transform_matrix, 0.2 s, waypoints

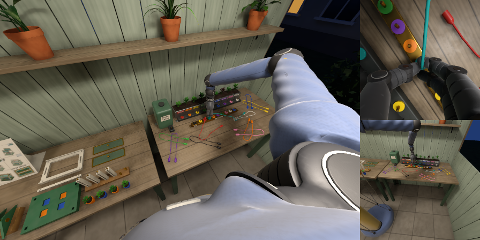R 742 -610 915, -9 -14 -99, -81 58 -1, 0, tips 0 -11 175, 15 4 177, -15 5 178. Base. Camera 128 -38 1737, 61 -26 -75, -40 -92 0
matrix: -0.573 -0.815 -0.088 0.742 -0.802 0.580 -0.142 -0.610 0.167 -0.010 -0.986 0.915; gripper: 0.000; thumb: 0.000 -0.011 0.175; index: 0.015 0.004 0.177; middle: -0.015 0.005 0.178
base: 0.000 0.000 0.000

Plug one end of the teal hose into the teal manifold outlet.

matrix: -0.572 -0.815 -0.094 0.741 -0.802 0.580 -0.145 -0.612 0.173 -0.007 -0.985 0.906; thumb: 0.000 -0.009 0.175; index: 0.015 0.003 0.177; middle: -0.015 0.002 0.177
